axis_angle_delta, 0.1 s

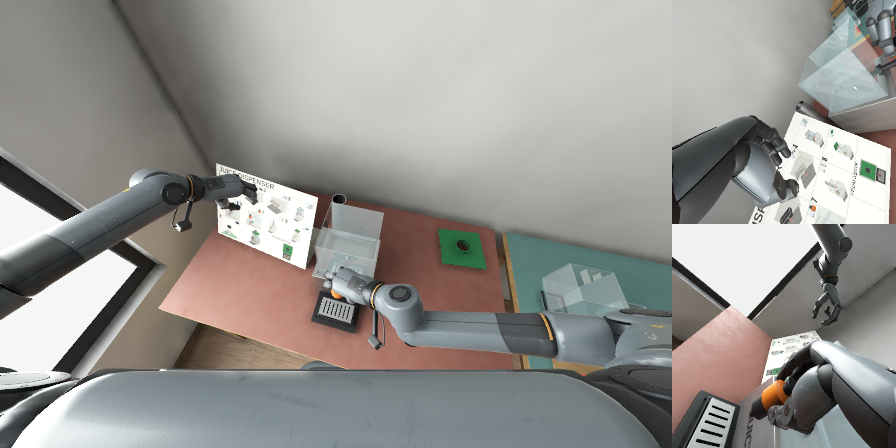R 347 -5 204, 28 19 -94, 47 83 31, 33, tips 16 20 124, 26 69 125, 6 70 125, -13 40 65. L 560 268 323, 33 -7 -94, -45 87 -22, 30, tips 16 -23 123, 26 -70 125, 6 -70 125, -13 -40 66. Base. Head 0 55. Camera 122 1 841, 57 0 -82, 0 -100 0

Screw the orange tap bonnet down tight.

right position: 0.0 0.0 0.0; rotation: 0.00 0.00 -1.00 5.6; gripper: 1.7; thumb: 0.2 2.0 -0.4; index: -0.1 -0.9 -0.2; middle: 0.0 -0.9 -0.3; ring: 0.0 0.0 -0.3
left position: 0.0 0.0 0.0; gripper: 3.1; thumb: 0.0 0.0 0.0; index: 0.0 0.0 0.0; ring: 0.0 -0.1 -0.1
base: 0.0 0.0 0.0
